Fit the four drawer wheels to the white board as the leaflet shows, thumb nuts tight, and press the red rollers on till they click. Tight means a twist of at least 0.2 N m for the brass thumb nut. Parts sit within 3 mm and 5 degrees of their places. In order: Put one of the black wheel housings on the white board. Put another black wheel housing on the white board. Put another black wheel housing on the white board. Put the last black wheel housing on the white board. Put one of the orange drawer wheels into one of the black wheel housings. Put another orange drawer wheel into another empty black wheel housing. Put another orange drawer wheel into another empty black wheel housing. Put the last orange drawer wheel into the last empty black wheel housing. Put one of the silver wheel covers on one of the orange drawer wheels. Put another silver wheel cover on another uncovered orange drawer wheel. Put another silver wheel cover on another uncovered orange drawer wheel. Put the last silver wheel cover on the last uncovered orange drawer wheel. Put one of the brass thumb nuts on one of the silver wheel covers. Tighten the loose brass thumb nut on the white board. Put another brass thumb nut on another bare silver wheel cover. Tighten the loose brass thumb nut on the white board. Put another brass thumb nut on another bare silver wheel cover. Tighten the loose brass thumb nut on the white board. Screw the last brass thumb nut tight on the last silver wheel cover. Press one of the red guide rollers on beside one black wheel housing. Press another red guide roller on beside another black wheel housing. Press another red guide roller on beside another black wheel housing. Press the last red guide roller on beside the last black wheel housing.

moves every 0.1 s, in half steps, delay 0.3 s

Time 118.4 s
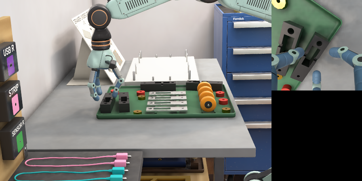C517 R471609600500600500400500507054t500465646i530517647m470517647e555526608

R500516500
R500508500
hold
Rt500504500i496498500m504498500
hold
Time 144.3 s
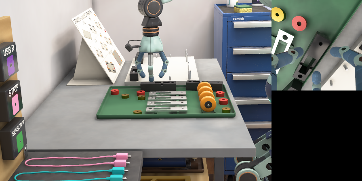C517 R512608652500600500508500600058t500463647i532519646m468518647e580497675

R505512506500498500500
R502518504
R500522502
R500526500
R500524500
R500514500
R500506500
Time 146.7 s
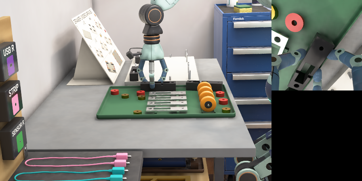C517 R512615652500600500508500600042t500469646i524515645m477515646e578499674

R503472510500496500500t500507498i498495499m502494498
R509460525500488500500
R520452552500476500500
R530448579500462500500
R539450602502454500500
R545454618502446500500i499494499m502494499
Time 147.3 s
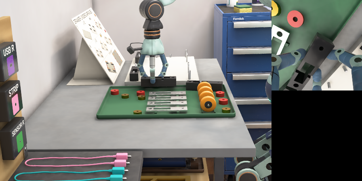C517 R513609655500600500503500600042t500469646i524515645m476514646e581496676

R547464626502444500500
R548478630502444498500
R548490630502444498500
R546498632502446500500
R546500630502448500500
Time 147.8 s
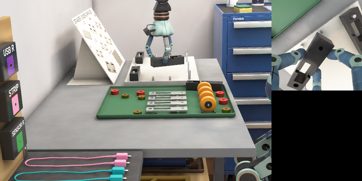C517 R524597682499600500461500592042t500469647i524514645m476514646e595483688

R548500628504448500500
R548502628504448500500
R548502628502450498500
R546500628502450498500
R546500628504450500500
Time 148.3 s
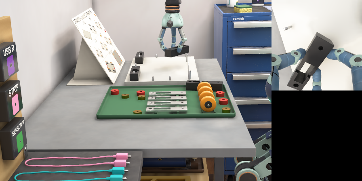C517 R537595717499600499421500561042t500469647i524514645m476514646e603479698

R540500610504456500500
R531502587502464498500
R520506560502476498500
R512514533502488500500
R503514512502494500500
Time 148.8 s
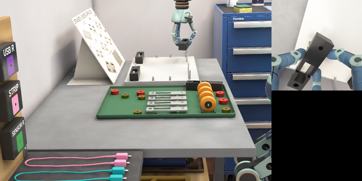C517 R549595750499600499402499520042t500469647i524514645m476514646e605480708

hold
hold
R500500500
hold
R500500498
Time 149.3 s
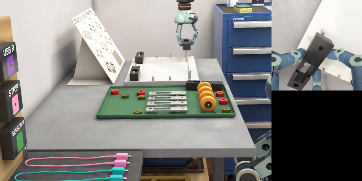C517 R552598759500600500400500507042t500469647i524514645m476514646e604482713

R499500494
R499502490
R499502488
R499500488
R499500488
R501502490
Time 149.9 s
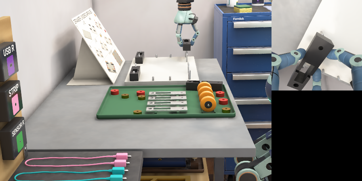C517 R552598757500600500400500507042t500469647i524514645m476514646e604482712

R501508494
R500510498
R498512500t500509498i499495500m501494499
R500510500
R500510500
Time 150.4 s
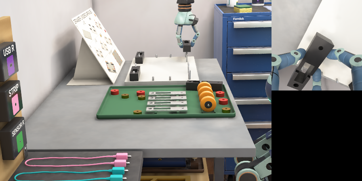C517 R552599755500600500400500507042t500469647i524514645m476514646e604481711

R500512500
R500512500
R500512500
R500510500
R500510500
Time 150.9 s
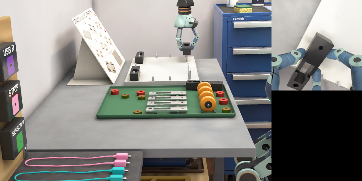C517 R552602755500600500400500507042t500469647i524514646m476514646e602482712

R500510500
R500512500
R500512500
R500512500
R500512500
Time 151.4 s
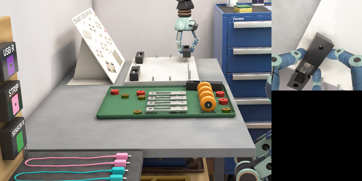C517 R552605755500600500400500507042t500469647i524514646m476514646e601483713

R500512500
R500510500
R500510500
R500510500
R500512500
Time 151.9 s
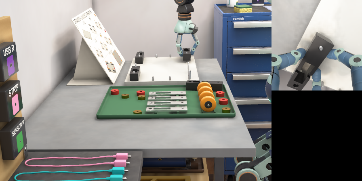C517 R552609755500600500400500507042t500469647i524514646m476514646e599485714

R500510500
hold
hold
Rt500505498i500497499m500497499
Rt500501500i500499500m500499500
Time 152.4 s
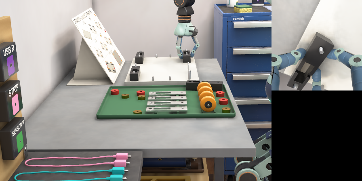C517 R552611755500600500400500507042t500469647i524514646m476514646e598486715

Rt500498500i502501500m498501500
Rt500496500i504502500m496502500
Rt500495500i507503500m494503500
Rm494503500
Rt500499499
hold
R500492500
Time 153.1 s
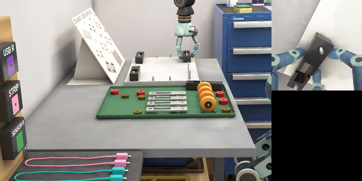C517 R552611755500600500400500507050t500465647i527516646m473516646e598486715

R500476502t500501500
R501460494500504500500
R502446478500512500500
R501446452500526500500t500499500i501500500
R502464421500542500500
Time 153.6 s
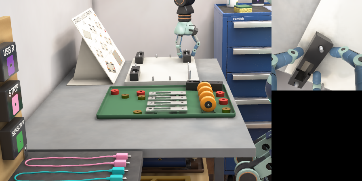C517 R552609755500600500400500507057t500464646i531518646m469518646e599485715

R503484399498554500500
R504496383498562500500
R503500377498562500500
R503500373498562500500
R503500373498562500500
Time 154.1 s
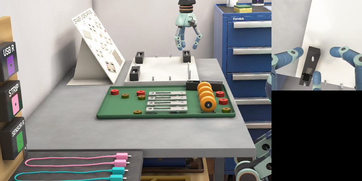C517 R553598739500600501407500537057t500463646i532518646m469518646e607477704

R505500373496562500500
R504502371496560502500
R503502371496558500500
R503500371496558500500
R503500373498558500500
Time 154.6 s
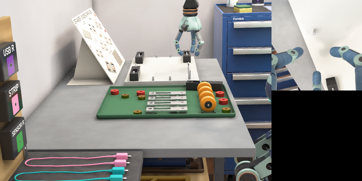C517 R554598705500600501442499582057t500463646i532518646m469518646e614473694

R504500371498558500500
R505502375496556500500
R502514389496552500500
R501538409496542500500
R501550438496530498500
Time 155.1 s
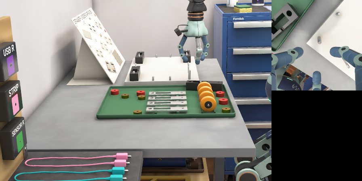C517 R555598671500600502493498600057t500463646i532518646m469518646e613473687

R500540466498516498500
R499522486498506500500
R500508496
hold
hold
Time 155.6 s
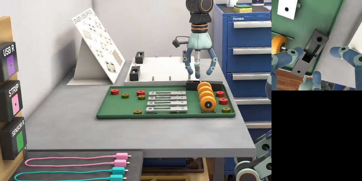C517 R555607650500600501526499596057t500463646i532518646m469518646e604478679

R500506500
R500512500
R498518502
R498522502
R500524502
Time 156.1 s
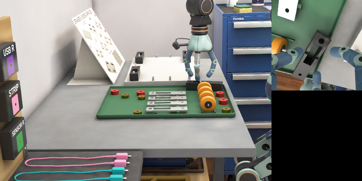C517 R555608650500600500527500596057t500463646i532518646m469518646e603479678

R500522500
R500514500
R500506500
R500502500
hold
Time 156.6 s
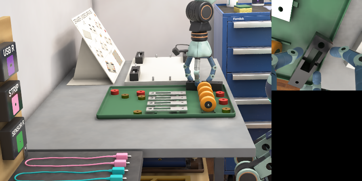C517 R555614650500600500527500596057t500463646i532518646m469518646e599481677

Rt500504500i496498500m503498500
hold
Rt500504500m503498500
Rt500504500i496498500m503498500
Rt500504500m503498500
Rt500501500m502499500
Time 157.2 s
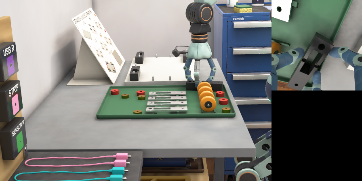C517 R555615650500600500527500596052t500466646i530517646m470517646e599481676

Rt500504498i495497498m506497498
Rt500506498i493496498m507496498
Rt500508498i493495498m507495498
Rm504495499
Ri497495499
Rm503495499
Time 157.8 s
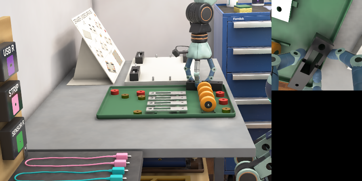C517 R555615650500600500527500596044t500469646i524515646m476516645e599481676

hold
R500498500
R500490500i498494498m502494498
R500478502500498500500
R499464508500488500500
R496454519500472500500
R492448535502448500500
